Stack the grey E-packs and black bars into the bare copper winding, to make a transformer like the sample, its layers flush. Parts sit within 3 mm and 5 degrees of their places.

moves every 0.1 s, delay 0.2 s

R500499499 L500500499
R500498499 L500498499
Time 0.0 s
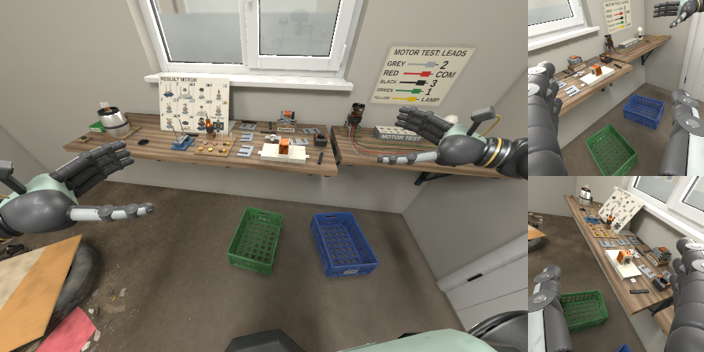C542 R582558351423512563555462574126t500425645i523574647m500574647r477574647e636594245 L438559314579507561559524422126t500576645i523426647m500426647r477426647e375615228 E491541

R499493499e500494500 L500493499e500494500
R499487499e500488500 L499488499e501488499
R500482498e500482500 L499483498e501483499
R500478498e500479500 L500478498e499479501
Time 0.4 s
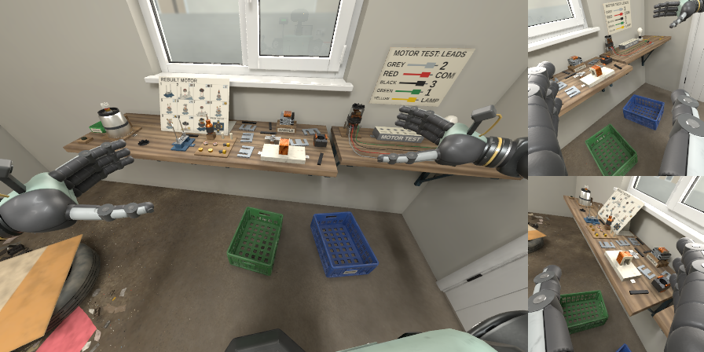C542 R582558351423512563555462574126t500425645i523574647m500574647r477574647e636595245 L438558314579507561559524422126t500576645i523426647m500426647r477426647e375616228 E491541

R500473499e501477502 L500473499e496475503
R500474499e501477502 L500474499e497476502
R499478499e500478501 L500478499e500479500
R499478499e500478500 L500478499e500479500
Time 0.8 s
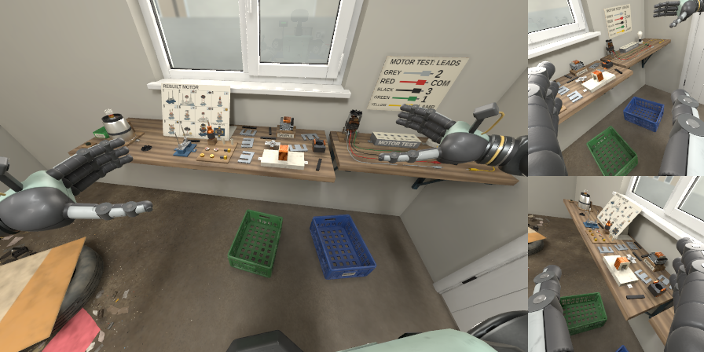C542 R582557351423512563555462574126t500425645i523574647m500574647r477574647e636595246 L438557314579507561559524423126t500576645i523426647m500426647r477426647e374616229 E491541

R500478499e500479500 L499479499e501480500
R500479499e500480500 L499480499e501481500
R500479499e500479500 L500479499e500480500
R500479499e500479500 L500479498e499479500
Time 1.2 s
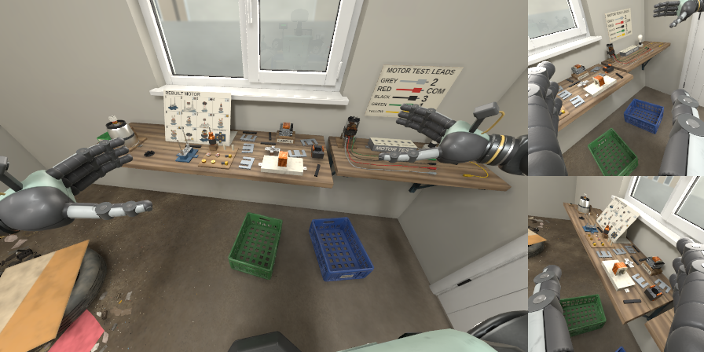C542 R582557351423512563555462574126t500425645i523574647m500574647r477574647e636595246 L438557314579507561559524422126t500576645i523426647m500426647r477426647e374615229 E491541

R500480498e500481500 L500480498e500481499
R499480498e500481500 L499481499e501481500
R499479499e500480500 L499480499e500480501
R499479499e500479500 L500479499e500480500
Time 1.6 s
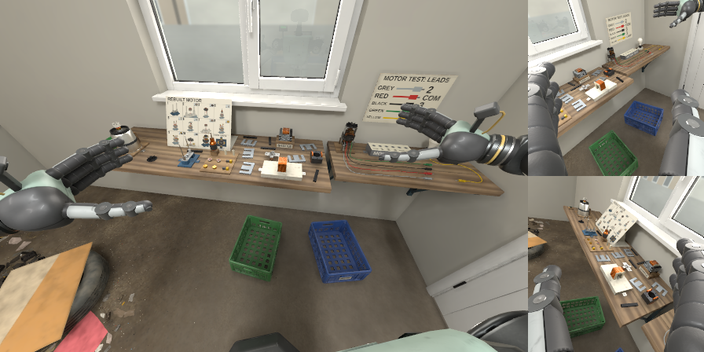C542 R582557351423512563555462574126t500425645i523574647m500574647r477574647e636593246 L438557314579507561559524422126t500576645i523426647m500426647r477426647e374614229 E491541

R500479499e500479500 L500479499e500479500
R500479499e500479500 L500479498e500480500
R500479499e500480500 L499480498e500480500
R500483498e499482499 L499483499e502483498
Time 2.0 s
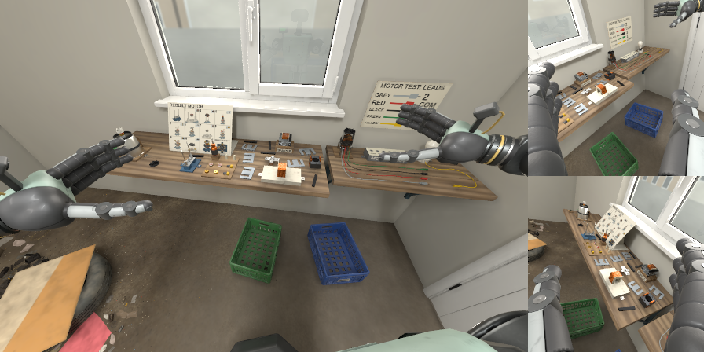C542 R582557351423512563555462574126t500425645i523574647m500574647r477574647e636593246 L438557314579507561559524422126t500576645i523426647m500426647r477426647e374614229 E491541

R499488498e498486497 L500488499e504487497
R499494499
hold
R500499499 L499499499
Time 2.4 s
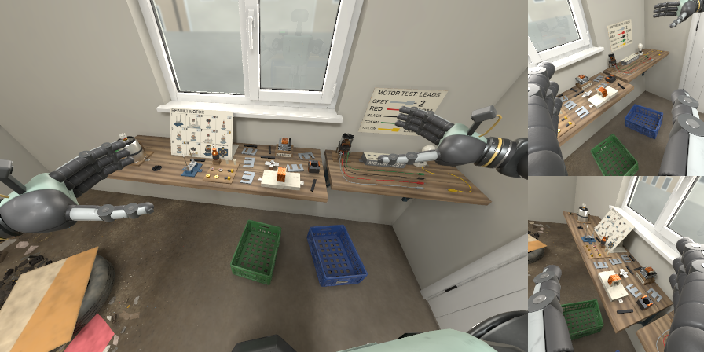C542 R582558351423512563555462574126t500425645i523574647m500574647r477574647e636595245 L438559314579507561559524422126t500576645i523426647m500426647r477426647e375616228 E491541

hold
hold
hold
B501501497
B503505490
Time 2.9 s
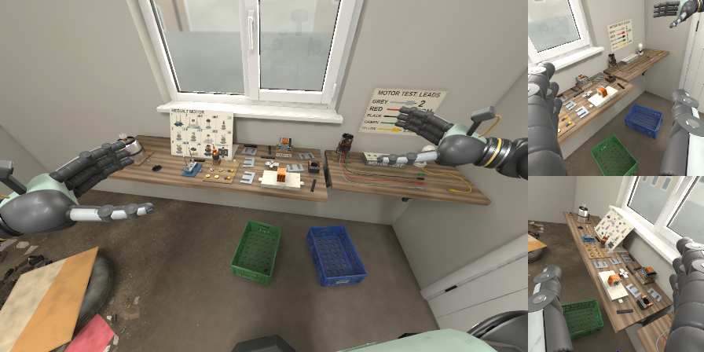C542 R582558351423512563555462574126t500425645i523574647m500574647r477574647e636594245 L438559314579507561559524422126t500576645i523426647m500426647r477426647e375615228 E491541

B506509482
B509513473
B512516465
B514519458
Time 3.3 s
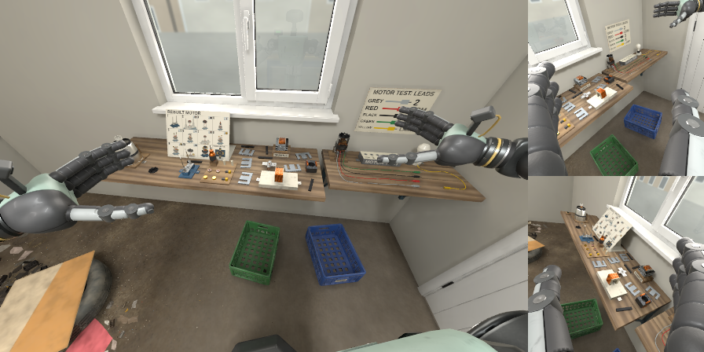C542 R582558351423512563555462574126t500425645i523574647m500574647r477574647e635594245 L438558314579507561559524423126t500576645i523426647m500426647r477426647e375615229 E491541

B516522451
B518525445
B521528439
B523530434
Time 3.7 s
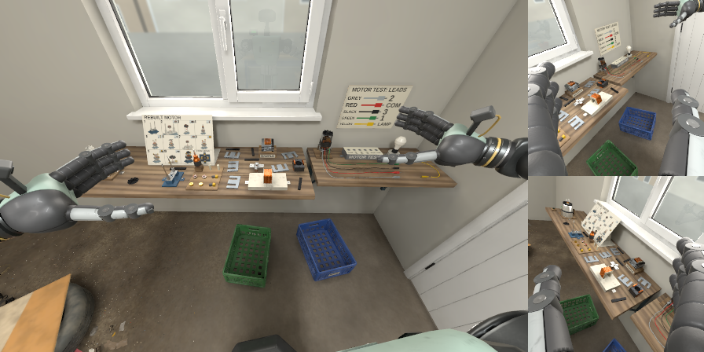C542 R582558351423512563555462574126t500425645i523574647m500574647r477574647e636594245 L438559314579507561559524422126t500576645i523426647m500426647r477426647e375615228 E491541

B524532429
B526534424
B527534423
B528535420
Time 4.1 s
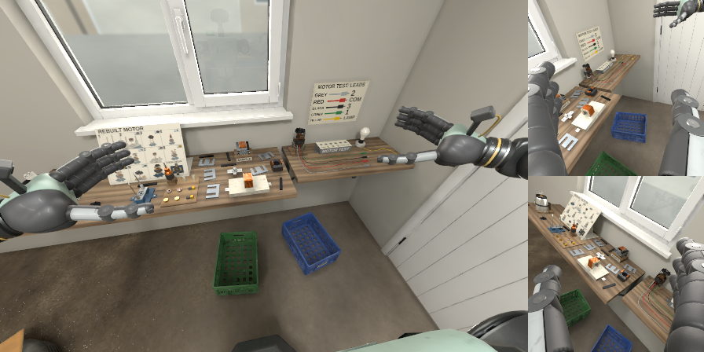C542 R582558351423512563555462574126t500425645i523574647m500574647r477574647e636594245 L438558314579507561559524422126t500576645i523426647m500426647r477426647e375615229 E491541

B528536419
B528536419
B528536419
B527536421
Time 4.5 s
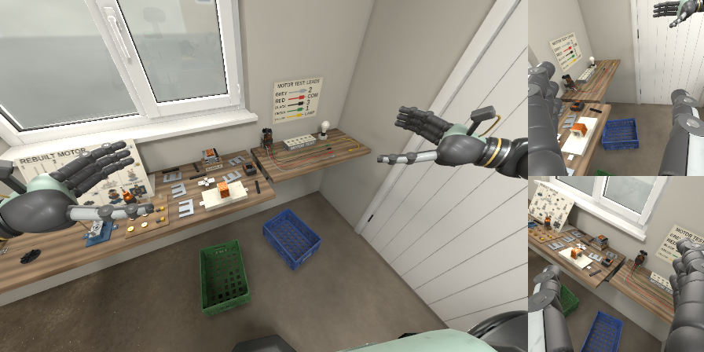C542 R582558351423512563555462574126t500425645i523574647m500574647r477574647e636594245 L438559314579507561558524422126t500576645i523426647m500426647r477426647e375615228 E491541

B527535422
B526533424
B524531430
B522530434
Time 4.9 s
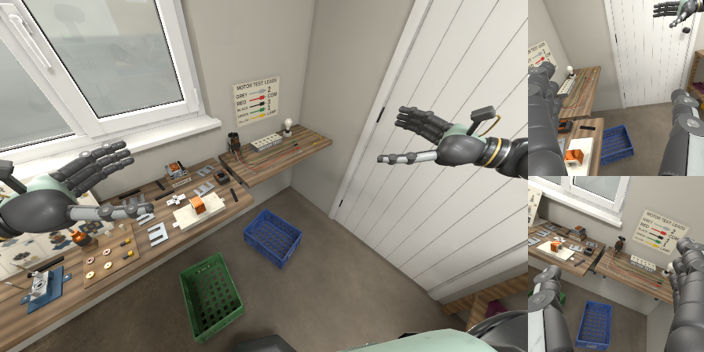C542 R582558351423512563555462574126t500425645i523574647m500574647r477574647e636594245 L438558314579507561558524422126t500576645i523426647m500426647r477426647e375615229 E491541

B521528439
B518525445
B516522451
B514519458
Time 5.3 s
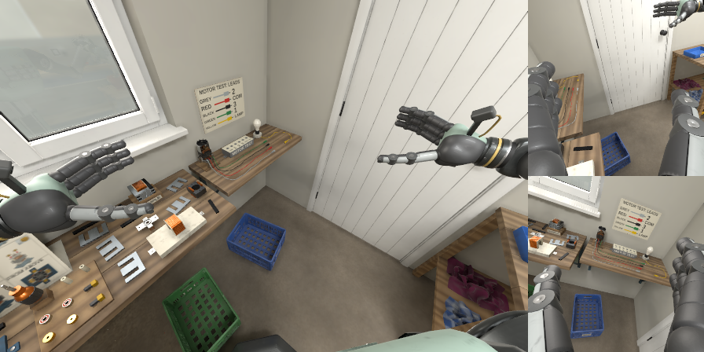C542 R582558351423512563555462574126t500425645i523574647m500574647r477574647e636594245 L438558314579507561558524422126t500576645i523426647m500426647r477426647e376615228 E491541

B511516466
B508512474
B506508481
B503504490
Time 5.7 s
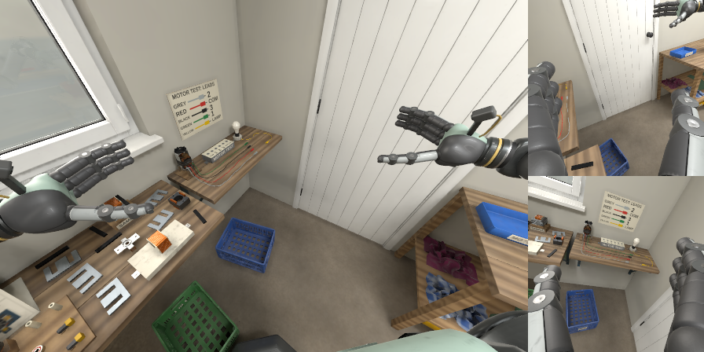C542 R582558351423513563555462574126t500425645i523574647m500574647r477574647e636594245 L438559314579507561558524422126t500576645i523426647m500426647r477426647e376615228 E491541

hold
hold
hold
hold
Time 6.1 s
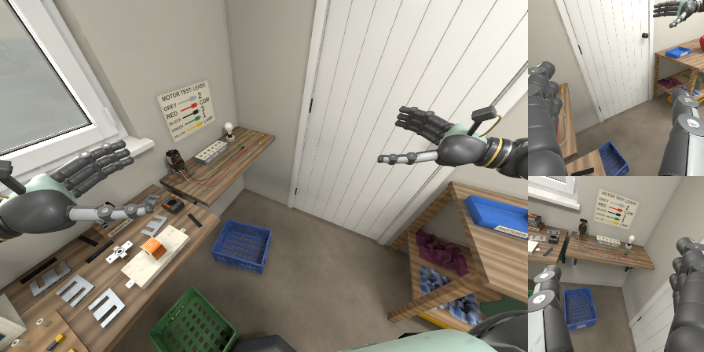C542 R582558351423512563555462574126t500425645i523574647m500574647r477574647e636594245 L438559314579507561558524422126t500576645i523426647m500426647r477426647e376615228 E491541

hold
E501500
E514501
E540504
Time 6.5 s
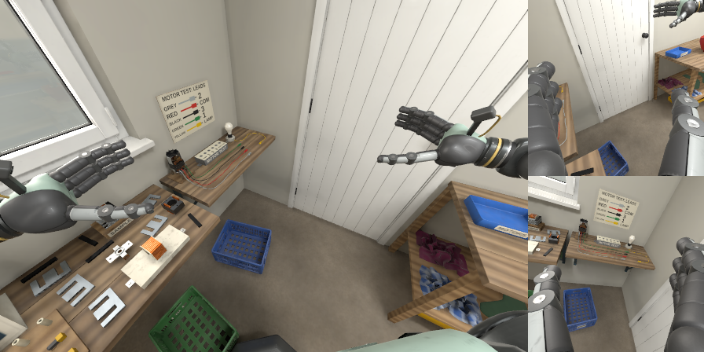C542 R582558351423512563555462574126t500425645i523574647m500574647r477574647e636594245 L438558314579507561559524422126t500576645i523426647m500426647r477426647e375615228 E491541

E574507
E605511
E627513
E637514
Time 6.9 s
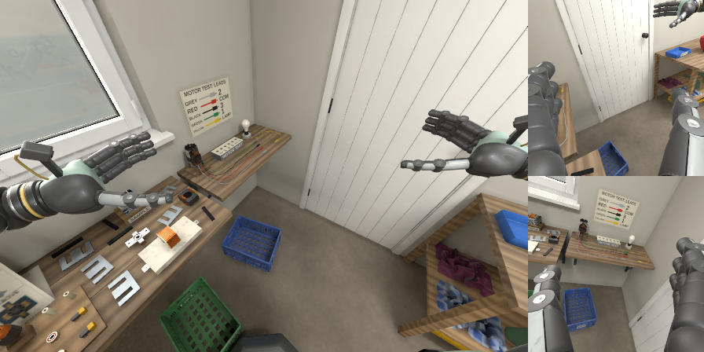C543 R598558338433512573565462566126t500425645i523574647m500574647r477574647e636594226 L450558322587507550547524415126t500576645i523426647m500426647r477426647e376615246 E499542

E636513
E620512
E593509
E557506
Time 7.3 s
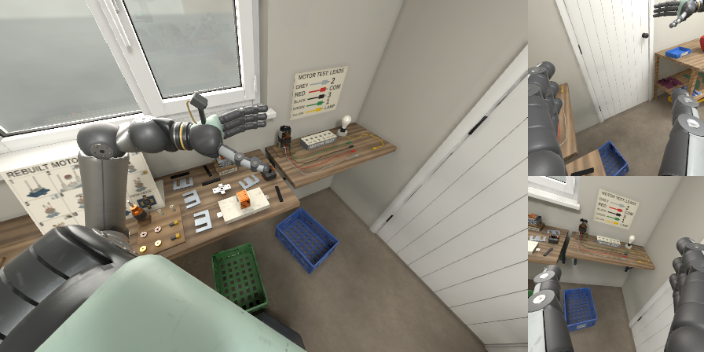C546 R640557269483512598590462520126t500425645i523574647m500574647r477574647e612593153 L506557335600507495494524403126t500576645i523426647m500426647r477426647e403614311 E531546

hold
hold
hold
hold
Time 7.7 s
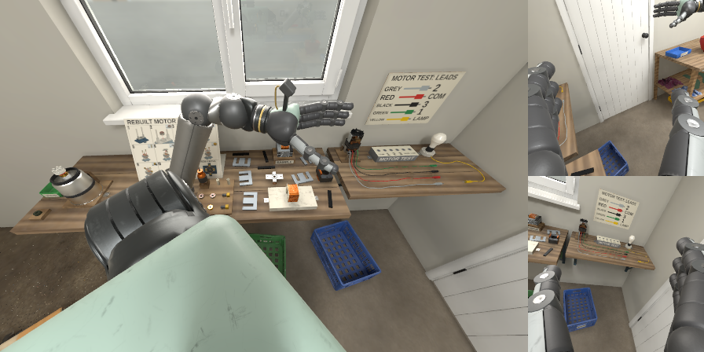C548 R645556223515512598592462491126t500425645i523574647m500574647r477574647e581592122 L538557328593507464463524410126t500576645i523426647m500426647r477426647e433614338 E550547

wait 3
Li500496498r500496498
Li500487494r500487494
Li500481490r500481490
Li500477485r500477485
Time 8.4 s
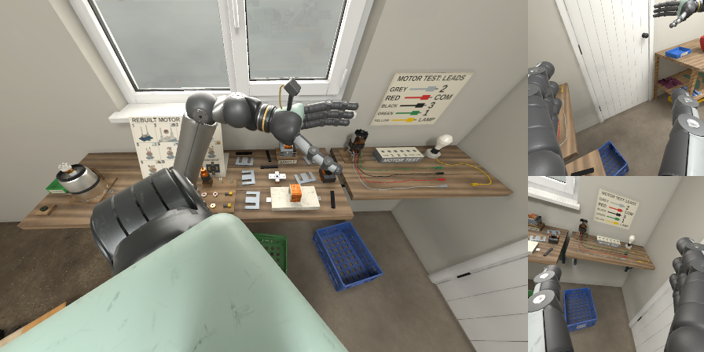C548 R644556221516512598592462490126t500425645i523574647m500574647r477574647e580592121 L540557327593507463462524410126t500576645i523424646m500426647r477424646e434613338 E550547

Li500482487r500482487
Li500489492r500489492
hold
hold
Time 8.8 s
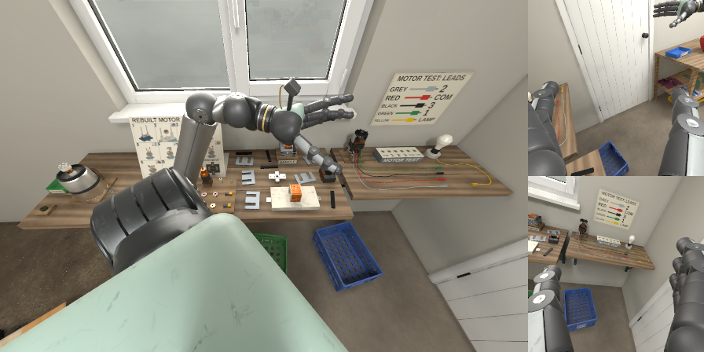C548 R644556221516512598592462490126t500425645i523574647m500574647r477574647e580592121 L540557327593507463462524410126t500576645i523400631m500426647r477400631e434613338 E550547

L501493499501500501500t500499500m500502500
L505489497503500502500t500495500m500505500
L514500494507501504500t500492500m500508500
L522514491510502506500t500490500m500510500
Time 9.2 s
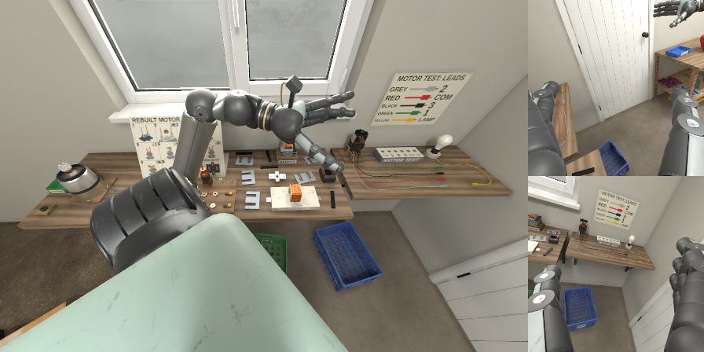C548 R644556221516512598592462490126t500425645i523574647m500574647r477574647e580592121 L540555327593508463462524411126t500575645i523398630m500427647r477398630e434612340 E550547

L527522489512502507500t500490500m500510500
L528524489513502507500t500491500m500510500
L528526490514502508500t500493500m500511500
L527527491514503508500t500494500m500511500e524478521
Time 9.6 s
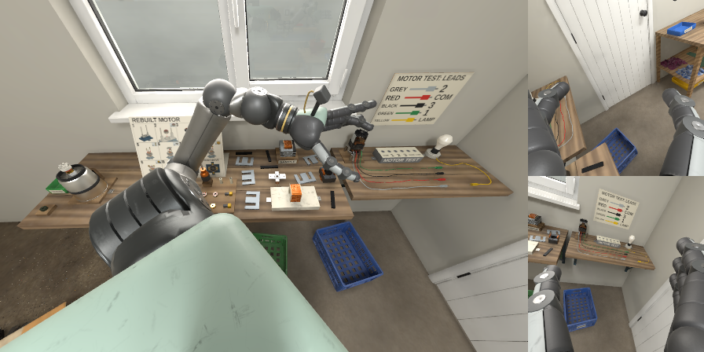C548 R644556221516512598592462490126t500425645i523574647m500574647r477574647e580592121 L551562323590523463457534417107t500564646i523399630m500439647r477399630e436602349 E550547

L525530493514504509500t500494499m500511500e532485518
L523532495514504509500t500493499m500511496e534489514
L522533497514505509500t500492499m500511491e530486513
L520534499513505509500t500492500m500511488e525482512
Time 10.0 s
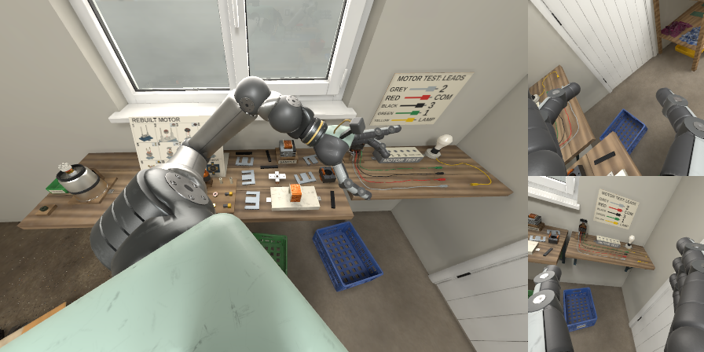C548 R644556221516512598592462490126t500425645i523574647m500574647r477574647e579592121 L563575320584542465448545428087t500556645i523399630m500452647r477399630e445593357 E550547

L519535500513505509500t500491498m500510487e524481511
L518535502513505509500t500491495m500510491e526482509
L517536505513507510500t500491492m500510496e527482508
L515537507513508511500t500491489m500510499e530483506
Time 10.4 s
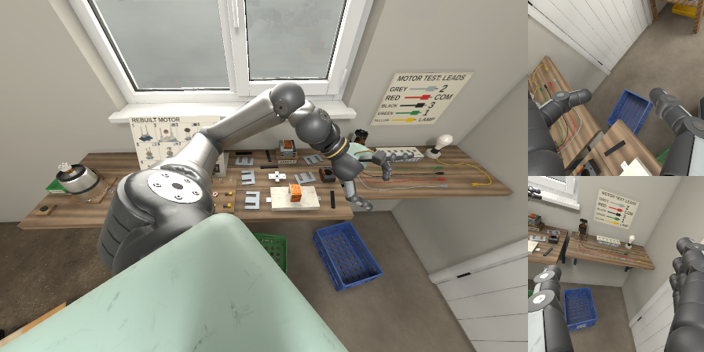C548 R644556221516512598592462490126t500425645i523574647m500574647r477574647e579592121 L572591320575559469436550442062t500547644i523399630m500467633r477399630e457586363 E550547

L513537509513508511500t500490488m500505500e529481505
L512537511513508511500t500490491m500505500e528480504
L510537514513509511500t500491495e528481502
L507536516512509511500t500493498m500502500e526481501
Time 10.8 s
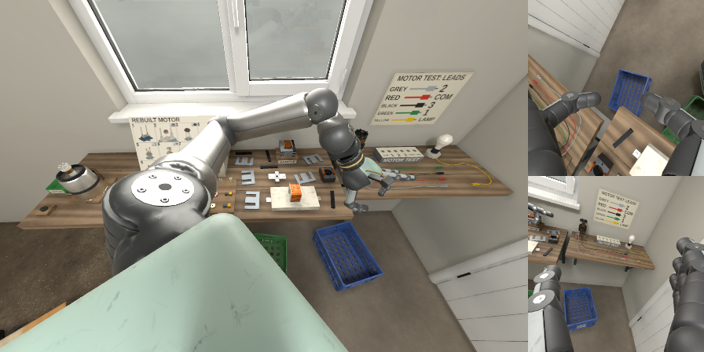C548 R644556221516512598592462490126t500425645i523574647m500574647r477574647e579592121 L579608323560576475422549460040t500534632i523399630m500477631r477399630e469578365 E550547

L505535518510509511500t500494500e524481500
L503535520510509511500e526483498
L502535521510509511500t500495500i500500499m500504499r500500499e527487496
L500534521509509511500t500500501i500499499m500501500r500499499e527487495
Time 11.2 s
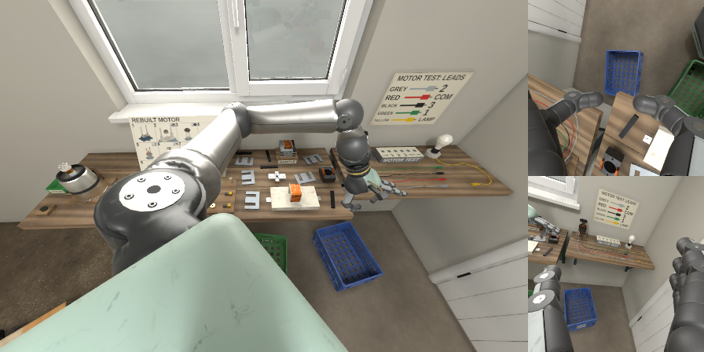C548 R644556221516512598592462490126t500425645i523574647m500574647r477574647e579593121 L582625331543588482410540480030t500526628i523399630m500479631r477399630e480569366 E550547

L499533523508509510500t500500501e526491494
L497532524508509510500t500499500m500498500e524493493
L495532525507509510500i500496497r500496497e525493492
L494530526506509510500m500499500e526491491
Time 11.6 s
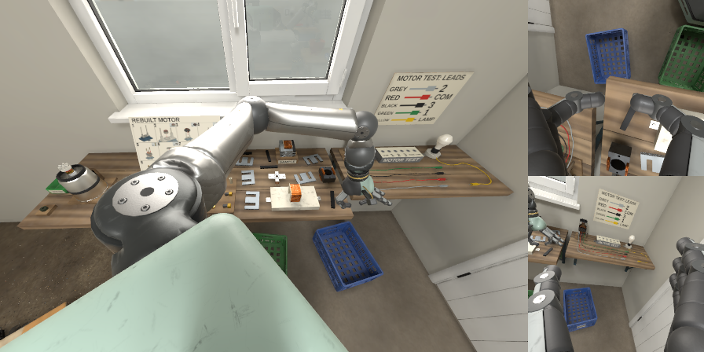C548 R644557221516512598592462490126t500425645i523574647m500574647r477574647e579592121 L583638340528595488404528496026t500525629i523400632m500481630r477400632e491564364 E550547

L493529527505509510500i500498498r500498498e525493489
L493528526505508509500t500499500e526500489
L494526523505507508500
L494523519504506507500
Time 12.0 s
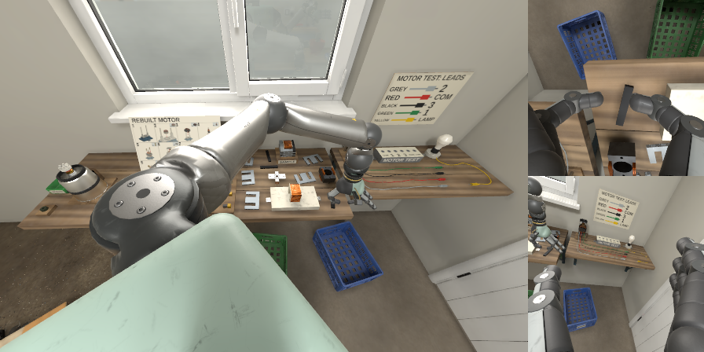C548 R644557221516512598592462490126t500425645i523574647m500574647r477574647e579593121 L580654353509599495401510513027t500524629i523397629m500479630r477397629e502561360 E550547

L496517512503504504500
L497514505502502502500
L498507501
L499502500
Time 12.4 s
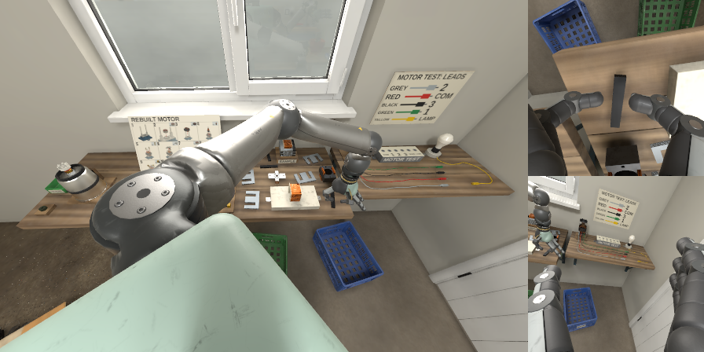C548 R644556221516512598592462490126t500425645i523574647m500574647r477574647e579592121 L578662360500600499402501521026t500523629i523397629m500479630r477397629e510563356 E550547

hold
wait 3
L498498500
L497498500
hold
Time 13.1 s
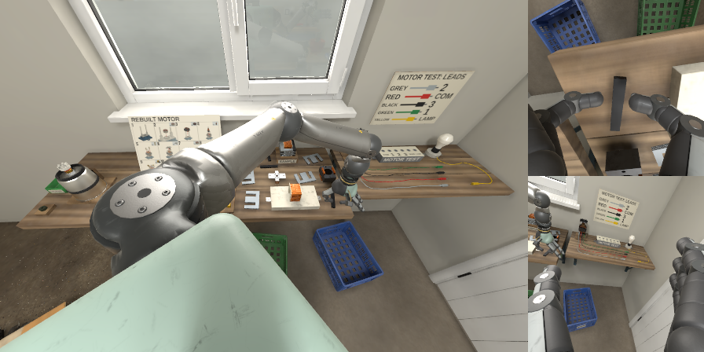C548 R644556221516512598592462490126t500425645i523574647m500574647r477574647e579592121 L578664361500600500402500521026t500523629i523397629m500479630r477397629e511564355 E550547

hold
hold
L499504501
L498508503500500501500
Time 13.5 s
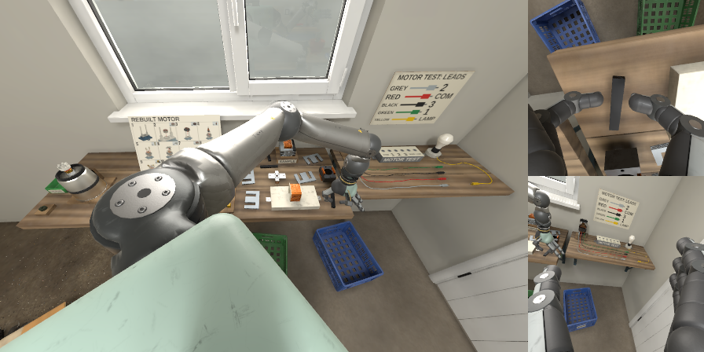C548 R644556221516512598592462490126t500425645i523574647m500574647r477574647e579592121 L578663361500600500402500521026t500523629i523397629m500479630r477397629e510564355 E550547

L498509503
L499509501
L498511500
L498511500
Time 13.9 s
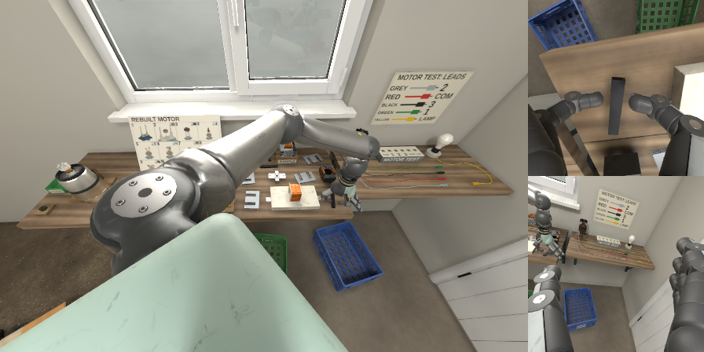C548 R644556221516512598592462490126t500425645i523574647m500574647r477574647e579592121 L578667362499600500402499521026t500523629i523397629m500479630r477397629e512565354 E550547

L499507500
hold
hold
hold
